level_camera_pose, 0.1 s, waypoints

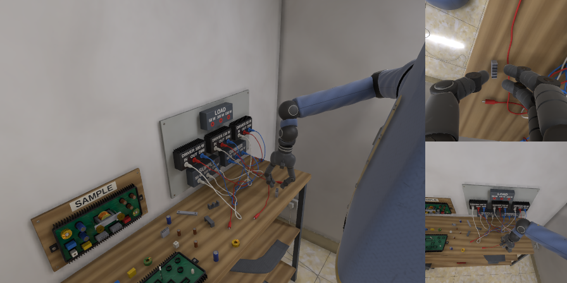R 270 680 1014, -12 99 5, -93 -13 35, 24, tips 0 -24 176, 15 23 178, -15 22 178. Base. Camera 750, -2 40 92, 100 6 0
R568670503488599505407487535024t500500500i500500500m500500500 B500500500

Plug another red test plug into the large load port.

R568676503488599505407487535025
